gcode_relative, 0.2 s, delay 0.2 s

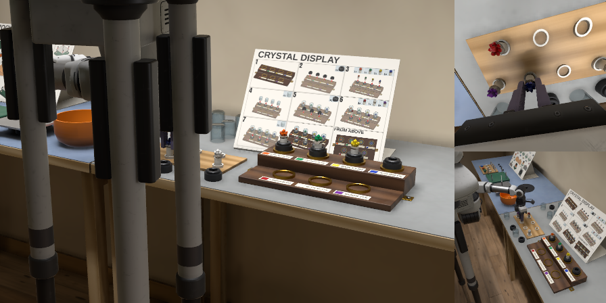R 632 63 847, 0 0 -100, -26 -96 0, 21. Base. Camera -992 -512 1355, 93 24 -29, 25 -97 0

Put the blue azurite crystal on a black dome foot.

G91 G1 X-6.9 Y-33.2 Z20.3 A0.0 B0.0 C0.0 S15.9
